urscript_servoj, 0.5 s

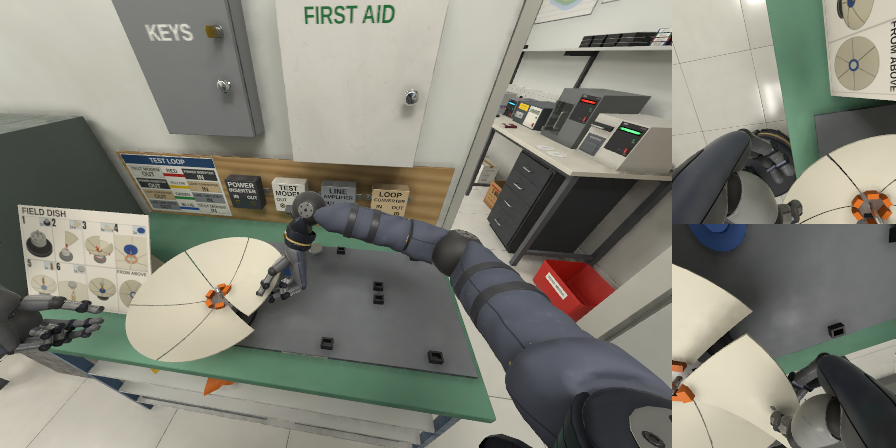R joints 72 25 -71 90 -78 86 -34, 478 39 1032, -26 88 -39, -16 -44 -88, 0, tips 16 40 123, 23 54 125, 7 51 125, -10 43 56, -22 41 51. L joints 62 70 -53 87 -77 95 -69, 507 364 1050, 4 -86 -50, 9 -50 86, 26, tips 15 -26 125, 23 -68 126, 7 -67 125, -10 -40 66, -21 -39 60. Torso joints 743. Base. Camera 133 -26 1468, 76 -24 -61, -30 -95 0
servoj([1.2511, 0.4357, -1.2366, 1.5724, -1.3657, 1.4950, -0.5865]) # right
rq_move(255) # right
set_thumb([0.016, 0.040, 0.123]) # right
set_index([0.023, 0.054, 0.125]) # right
set_middle([0.007, 0.051, 0.125]) # right
set_ring([-0.010, 0.043, 0.056]) # right
set_little([-0.022, 0.041, 0.051]) # right
servoj([1.0778, 1.2160, -0.9287, 1.5099, -1.3509, 1.6539, -1.2016]) # left
rq_move(186) # left
set_thumb([0.015, -0.026, 0.125]) # left
set_index([0.023, -0.068, 0.126]) # left
set_middle([0.007, -0.067, 0.125]) # left
set_ring([-0.010, -0.040, 0.066]) # left
set_little([-0.021, -0.039, 0.060]) # left
set_torso([0.743])
set_base([0.000, 0.000, 0.0000])

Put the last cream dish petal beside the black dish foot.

servoj([1.2338, 0.4370, -1.2458, 1.5656, -1.3763, 1.4849, -0.6008]) # right
set_thumb([0.015, 0.057, 0.116]) # right
set_index([0.021, 0.045, 0.122]) # right
set_middle([0.006, 0.045, 0.121]) # right
set_little([-0.021, 0.041, 0.052]) # right
rq_move(185) # left
set_index([0.023, -0.067, 0.126]) # left
set_middle([0.006, -0.068, 0.125]) # left
set_ring([-0.010, -0.041, 0.066]) # left
set_little([-0.021, -0.039, 0.059]) # left
